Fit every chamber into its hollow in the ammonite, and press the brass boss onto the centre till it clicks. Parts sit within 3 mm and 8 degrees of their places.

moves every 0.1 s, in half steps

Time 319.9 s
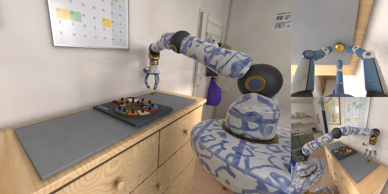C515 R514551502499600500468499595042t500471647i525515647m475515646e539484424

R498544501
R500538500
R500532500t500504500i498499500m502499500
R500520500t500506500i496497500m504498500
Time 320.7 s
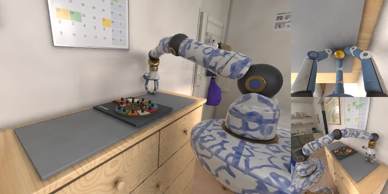C515 R514560502499600501468499595028t500480647i520511647m480512646e538487424

Rt500501500i495498500m504498500
Ri495497500m504497500
Rt500505498i496497498m503498498
R502500499t500510496i491495495m509495496
Rt500515493i486492491m514492492
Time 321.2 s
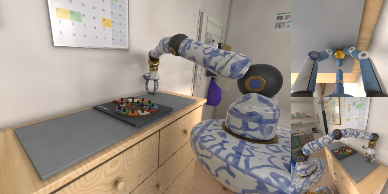C515 R514560502499600501468499595024t500481647i517510647m482511646e538487424

Ri485492492m514491492
R500498500t500512494i486491492m514491492
R500490500
R499480498
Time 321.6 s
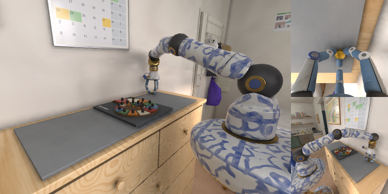C515 R514559502499600501468499595022t500483646i517510646m482511646e538486424

R497464488t500512495
R492450474e488468474
R483446449
R475454423
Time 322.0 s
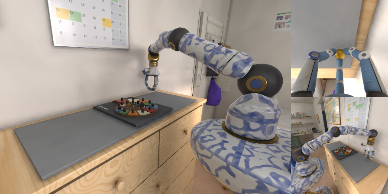C515 R512551497499600501468499595022t500483646i517510646m482511646e535480418

R467468397
R462482381
R459492374
R458498372e486450396
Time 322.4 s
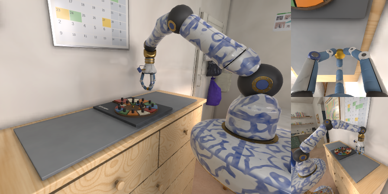C515 R504546474499600501468498595022t500482646i517510646m482511646e531465398

R458500372e492458402
R458500372e500462406
R459498374e507466413
R459498374e512470417
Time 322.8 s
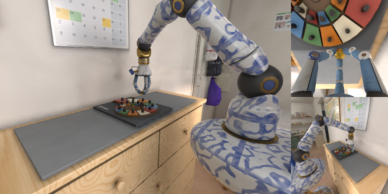C515 R496546447499600501468498595022t500482646i517510646m482511646e531456378

R457500375e514474421
R460500378e516480427
R466500398
R474500421
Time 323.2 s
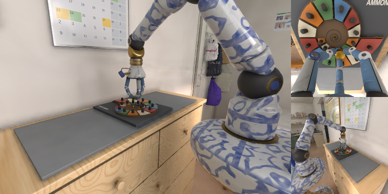C515 R488547422499600501468499595022t500482646i517510646m482511646e534452363

R485508452
R492518477
R497520492
R500516500
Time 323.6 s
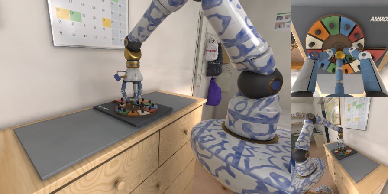C515 R485549415499600501468499595022t500482646i517510646m482511646e534452360

R501510502
hold
R500502500
hold
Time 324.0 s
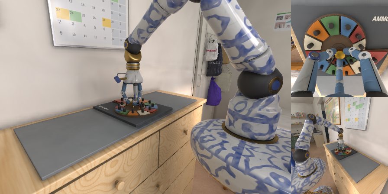C515 R485551416499600500468499595022t500482646i517510646m482511646e533452360

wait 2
R500500500
R499504498
R499508498
R502510499
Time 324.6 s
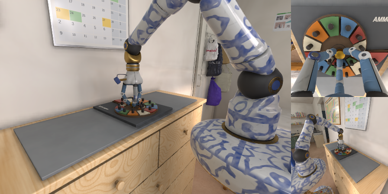C515 R485552415499600500468499595022t500482646i517510646m482511646e533453360

R502510499
R500510500
R500508500
hold
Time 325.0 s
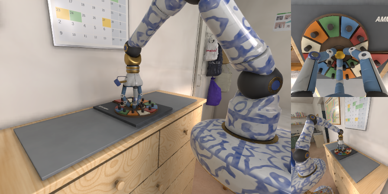C515 R485554415499600500468499595022t500483646i517510646m482511646e532453360

hold
Rt500509496i489494495m510493495
R500498500t500503499i496498499m503497499
R500496500t500499500i501500500m499500500
